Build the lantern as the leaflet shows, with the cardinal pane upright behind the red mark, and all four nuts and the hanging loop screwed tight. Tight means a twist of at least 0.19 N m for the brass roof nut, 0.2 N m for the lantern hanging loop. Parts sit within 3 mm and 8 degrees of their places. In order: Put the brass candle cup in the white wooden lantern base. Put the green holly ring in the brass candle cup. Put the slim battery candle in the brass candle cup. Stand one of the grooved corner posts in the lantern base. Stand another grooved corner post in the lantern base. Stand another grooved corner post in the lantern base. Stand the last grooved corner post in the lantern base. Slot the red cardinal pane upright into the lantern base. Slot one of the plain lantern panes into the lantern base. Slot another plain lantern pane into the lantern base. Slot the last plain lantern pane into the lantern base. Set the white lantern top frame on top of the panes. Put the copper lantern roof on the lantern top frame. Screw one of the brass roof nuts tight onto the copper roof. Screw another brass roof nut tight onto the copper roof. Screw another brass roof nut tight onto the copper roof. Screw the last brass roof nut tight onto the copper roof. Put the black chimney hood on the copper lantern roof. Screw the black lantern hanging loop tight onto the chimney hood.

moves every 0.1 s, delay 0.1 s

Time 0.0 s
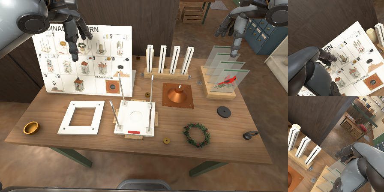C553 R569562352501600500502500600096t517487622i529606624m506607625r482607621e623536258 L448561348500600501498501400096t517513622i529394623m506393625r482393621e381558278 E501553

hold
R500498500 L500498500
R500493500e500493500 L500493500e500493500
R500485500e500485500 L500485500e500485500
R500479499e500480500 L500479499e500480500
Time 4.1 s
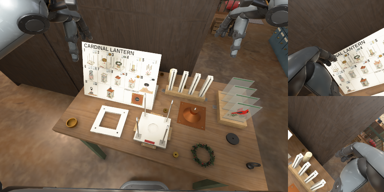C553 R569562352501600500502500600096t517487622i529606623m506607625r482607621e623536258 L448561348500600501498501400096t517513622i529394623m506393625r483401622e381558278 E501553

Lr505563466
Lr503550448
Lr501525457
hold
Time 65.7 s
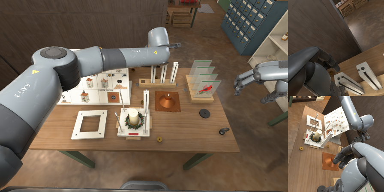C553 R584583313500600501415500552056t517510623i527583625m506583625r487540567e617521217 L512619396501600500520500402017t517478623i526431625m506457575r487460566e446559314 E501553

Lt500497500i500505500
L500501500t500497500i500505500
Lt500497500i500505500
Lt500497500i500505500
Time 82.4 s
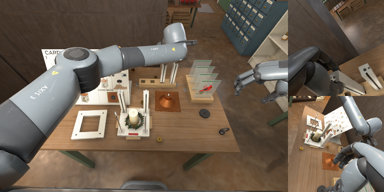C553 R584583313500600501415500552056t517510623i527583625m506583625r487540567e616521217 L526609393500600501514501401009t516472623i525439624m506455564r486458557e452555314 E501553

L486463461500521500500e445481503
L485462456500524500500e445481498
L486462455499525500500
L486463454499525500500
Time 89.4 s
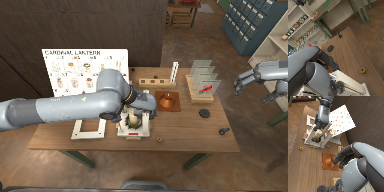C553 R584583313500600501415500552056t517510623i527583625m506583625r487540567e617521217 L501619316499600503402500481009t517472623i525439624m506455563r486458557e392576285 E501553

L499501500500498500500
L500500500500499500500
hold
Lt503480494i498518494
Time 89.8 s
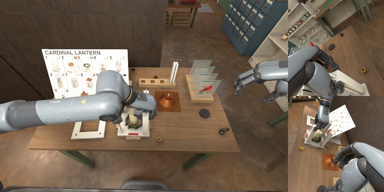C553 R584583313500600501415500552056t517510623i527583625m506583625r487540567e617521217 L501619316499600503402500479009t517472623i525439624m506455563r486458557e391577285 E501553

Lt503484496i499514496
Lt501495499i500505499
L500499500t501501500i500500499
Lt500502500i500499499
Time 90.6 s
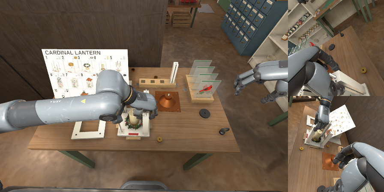C553 R584583313500600501415500552056t517510623i527583625m506583625r487540567e617521217 L501619316499600503402500479015t517476623i525435625m506455563r487458557e392577285 E501553

L500491499t500503500m500500507r500502506
L500487499m500500506r500502506
L500486500m500500506r500501505
L500491500m500501505
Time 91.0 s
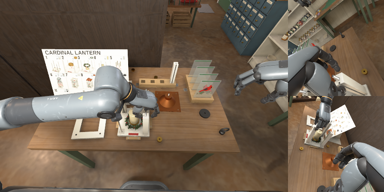C553 R584583313500600501415500552056t517510623i527583625m506583625r487540567e617521217 L501614315499600503402500479021t517479623i526428624m506456571r487460564e391574286 E501553

Lr500500502
hold
Lr500500501
hold
Rt500498501i500503501m500495498
Rt500491501i501511501m500482490
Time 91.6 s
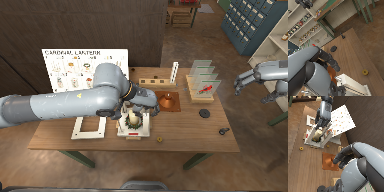C553 R584583313500600501415500552057t517509624i527585625m506581624r487540567e617521217 L501613315499600503402500479020t517479623i526428624m506457575r487460567e391574286 E501553

Rt500483500i501516501m500468473
Rt500480498i501516499m500467461
Ri501512498m500479462
Rt501492498
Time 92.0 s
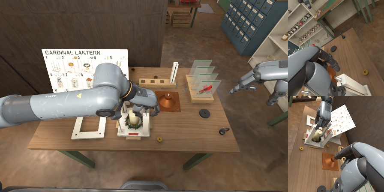C553 R584583313500600501415500552067t516490623i529602625m506546586r487540567e617521217 L501613315499600503402500479020t517479623i526428624m506457575r487460567e391574286 E501553

hold
Rm500499496
hold
Rm500500499 Le497481505
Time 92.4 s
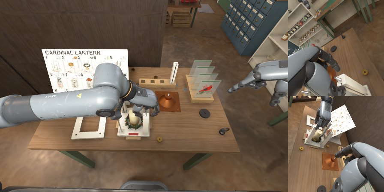C553 R584583313500600501415500552071t517487622i529605624m506544575r487540567e617521217 L501613315499600503402500479020t517479623i526428624m506457575r487460567e391574286 E501553

Le494464509
Le496459510
Le499461509
Le500463507
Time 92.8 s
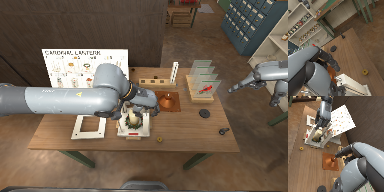C553 R584583313500600501415500552071t517487622i529605624m506544575r487540567e617521217 L501613315499600503402499479020t517479623i526428624m506457575r487460567e390558290 E501553

Le503465507
L499500500e503465505
Le507465505
Le507467504
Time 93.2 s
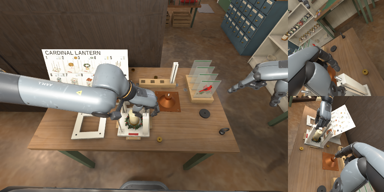C553 R584583313500600501415500552071t517487622i529605624m506544575r487540567e617521217 L501613315499600503402500479020t517479623i526428624m506457575r487460567e392543293 E501553

Le510469504
Le510469503
L500499500e512469503
Le513471502
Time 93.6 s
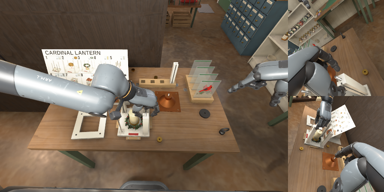C553 R584583313500600501415500552071t517487622i529605624m506544575r487540567e617521217 L501613316499600503402500479020t517479623i526428624m506457575r487460567e396530294 E501553

Le515472502
Le515473501
Le516475501
Le516478500
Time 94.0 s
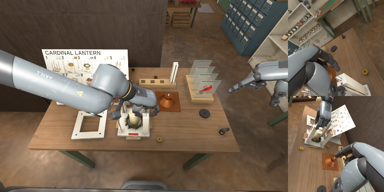C553 R584583313500600501415500552071t517487622i529605624m506544575r487540567e617521217 L501613315499600503402500479020t517479623i526428624m506457575r487460567e403518295 E501553

Le515480500
Le514483500
L500500500e512486500
Le510489500
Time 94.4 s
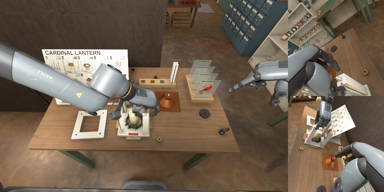C553 R584583313500600501415500552071t517487622i529605624m506544575r487540567e617521217 L501613316499600503402500479020t517479623i526428624m506457575r487460567e409510295 E501553

Le509491500
Le508492500
hold
L500499500e505495500
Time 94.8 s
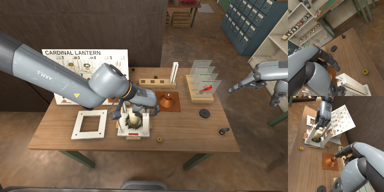C553 R584583313500600501415500552071t517487622i529605624m506544575r487540567e617521217 L501613315499600503402500479020t517479623i526428624m506457575r487460567e412507295 E501553

L499491500e506488494
L499479500
L498475500499499500500
L497479499
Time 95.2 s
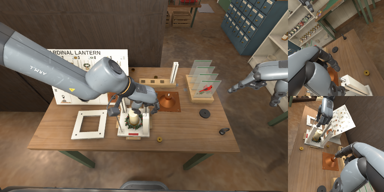C553 R584583313500600501415500552071t517487622i529605624m506544575r487540567e617521217 L500606315499600503402500479020t517479623i526428624m506457575r487460567e414500289 E501553

L496482500
L497481501500500499500e496489486
L496482501500499500500e492495488
L493484501e491496488
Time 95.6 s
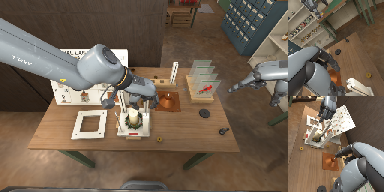C553 R584583313500600501415500552071t517487622i529605624m506544575r487540567e617521217 L499598315500600503402500478020t517479623i526428624m506457575r487460567e412495283 E501553

L485474501499499500500e480497478
L476459500499498500500e464501464
L466452500500497500500e455511457
L460454500499496500500e452524457
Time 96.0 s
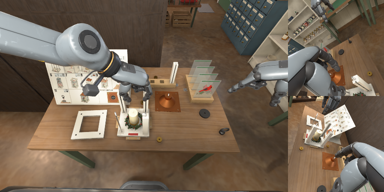C553 R584583313500600501415500552071t517487622i529605624m506544575r487540567e616521217 L489583316500600503403501475020t517479623i526428624m506457575r487460567e398497269 E501553

L455462500499496500500e452539460
L450471502499495500500e456551462
L445484503499495501500e463556463
L441497502499495501500
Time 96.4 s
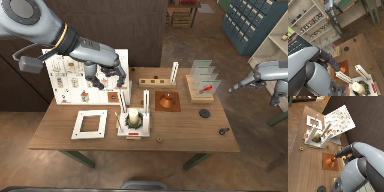C553 R584583313500600501415500552071t517487622i529605624m506544575r487540567e617521217 L468570316501600503405501468020t517479623i526428624m506457575r487460567e379517252 E501553

L440506502499494501500e483544461
L440511501499494501500e491532461
L440513501499494501500
L441513501499494501500
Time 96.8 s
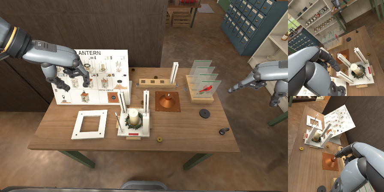C553 R584583313500600501415500552071t517487622i529605624m506544575r487540567e617521217 L442574317501600502409501459020t517479623i526428624m506457575r487460567e374534235 E501553

L445514501499495501500
L449514501499495500500
L460513501
L474513501500498501500
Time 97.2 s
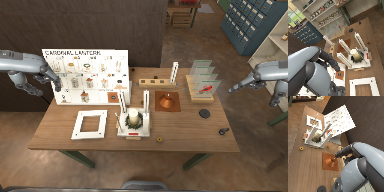C553 R584583313500600501415500552071t517487622i529605624m506544575r487540567e617521217 L421580317501600501412501452020t517479623i526428624m506457575r487460567e375539225 E501553

L488509500
L497503500
hold
L500500500
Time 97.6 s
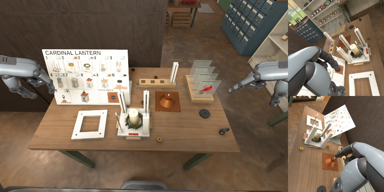C553 R584583313500600501415500552071t517487622i529605624m506544575r487540567e617521217 L417582317500600501413500452020t517479623i526428624m506457575r487460567e375540224 E501553

Rt500501500i500496501
R496499507500503500500t500506502i499489501
R492497516500507500500t500512502i499485501
R487502528500513500500t500515501i499487500
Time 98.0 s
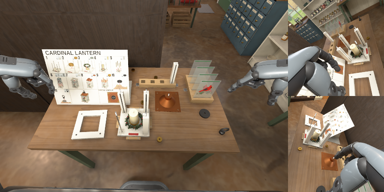C553 R581582318500600501419500558057t517495624i528592625m506544575r487540567e618521220 L417583317500600501413500452020t517479623i526428624m506457575r487460567e375540224 E501553

R482510540500518500500i499488500
R478516547500521500500t499509499i499488500
R475518550500522500500t499511500i499489500
R474518551501523500500t500512500i500495500
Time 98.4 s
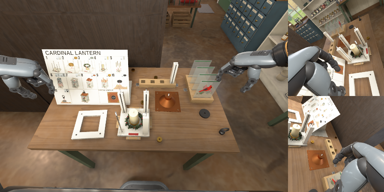C553 R573588336500600499437501578039t517506623i527580625m506544575r487540567e622524237 L417583317500600501413500452020t517479623i526428624m506457575r487460567e375540224 E501553

R475518551502523500500t500505500i500497500
R475518550502523500500t500503500 L500500500
R475518550502523499500t500501500
R475519551502523499500t500503500e486530558
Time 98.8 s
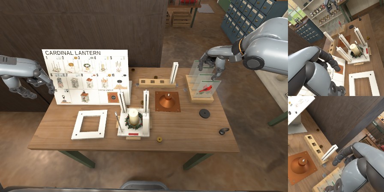C553 R561597360500600499471501596031t517513623i526577625m506544575r487540567e622536261 L417583317500600501413500452020t517479623i526428624m506457575r487460567e375539224 E501553

R476519552502523499500t500502500i500497500e479528557
R476518551501523499500t500500501i500499500e472526555
R476519550501524500500t500501500i500501500 Le500498499
R477518548502522500500i500501500
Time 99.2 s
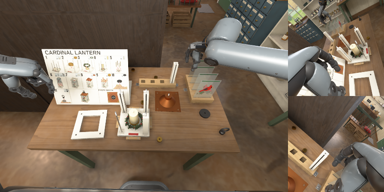C553 R553604380499600499501501600029t517514624i526576625m506544575r487540567e610547285 L417582317500600501413500451020t517479623i526428624m506457575r487460567e375539224 E501553

R479517543502520499500i500501500
R485517532501515499500
R490514521501510499500
R496509510
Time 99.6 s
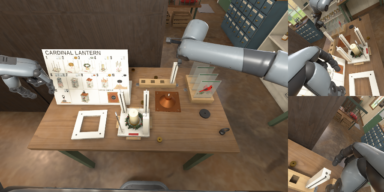C553 R546611394500600500524500597028t517516624i526577625m506544575r487540567e596554298 L417583317500600501413500452020t517479623i526428624m506457575r487460567e375539224 E501553

hold
hold
R501500500
Rt500501500i500499500
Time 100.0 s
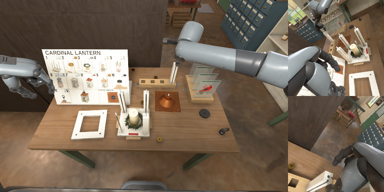C553 R545612395500600500525500597028t517516623i526577625m506544575r487540567e595555299 L417582317500600501413500452020t517479623i526428624m506457575r487460567e375539224 E501553

R500505501500501500500t500505500i500495500
R500511500
R500515500i500495500
R500515500t500504500i500495500
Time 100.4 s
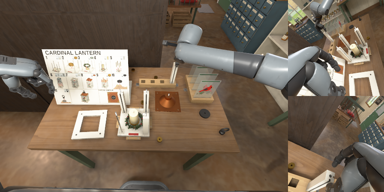C553 R546616395500600500526500597022t517520624i526572625m506544575r487540567e595557299 L417582317500600501413500452020t517479623i526428624m506457575r487460567e375539224 E501553

R500514499t500504500i500495500
R500512499i500495500
R500508500t500504500i500495500
Rt500504500i500495500
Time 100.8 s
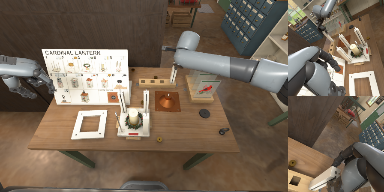C553 R546622395500600500526500597014t517524624i525566625m506544575r487540567e594560299 L417582317500600501413500452020t517479623i526428624m506457575r487460567e375539224 E501553

Rt500504500i500495500
Rt500504500i500495500
Rt500501500i500498500
Rt500508498i499491497m500500498r500500499
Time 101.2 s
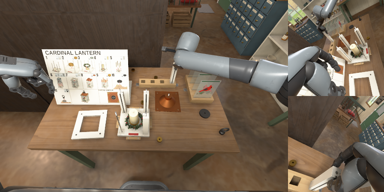C553 R546621395500600500526500597011t517526624i525563626m506544575r487540567e594560299 L417582317500600501413500452020t517479623i526428624m506457575r487460567e375539224 E501553

Rt501516496i499485494m500500497r500500497
Rt502520494i499482492
Rm500500497r500500497
Rt504520494i499482493m500500497r500500497
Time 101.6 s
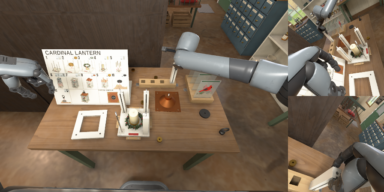C553 R546622395500600500526500597008t515528623i525561624m506544572r487540564e594560299 L417582317500600501413500452020t517479623i526428624m506457575r487460567e375539224 E501553

Rm500500497r500500497
Rm500500497r500500497
hold
Rm500500497r500501497
R500498500 L500499500
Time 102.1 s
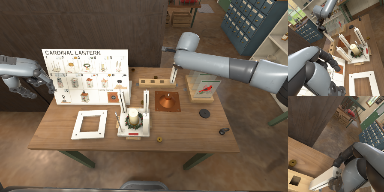C553 R546622395500600500526500597008t515528623i525561625m506544568r487540560e594560299 L417582317500600501413500452020t517479623i526428624m506457575r487460567e375539224 E501553

R500494500t505519494m500500497r500501498e500493501 L500494500e500495500
R500487500e500486500 L500487499e500488500
R500479500m500501498r500501498e500480500 L500480499e500481500
R500474499e500477500 L500474499e500478500
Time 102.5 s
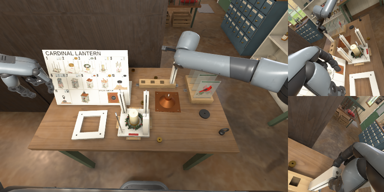C553 R546621395500600500526500597008t516528623i525562625m506544565r487542558e594558299 L417582317500600501413500452020t517479623i526428624m506457575r487460567e375537224 E501553

R500475499e500477500 L500475499e500478500
R500475500e500477500 L500476500e500477500
R500477500e500478500 L500478500e500477501
R500478500e500478500 L500479500e500478500
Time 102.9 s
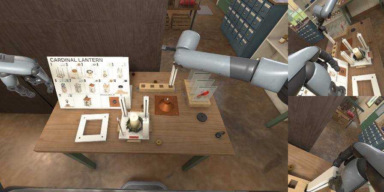C553 R545620395500600500526500597008t516529623i525562625m506545564r486542556e594557300 L417581317500600501413500452020t517479623i526428624m506457575r487460567e375537224 E501553

R500479500e500478500 L500478500e500478500
R500479500e500479500 L500478500e500479500
R501482500e500481500 L500483500e500480500
R500489500e499486500 L501491500e500484500
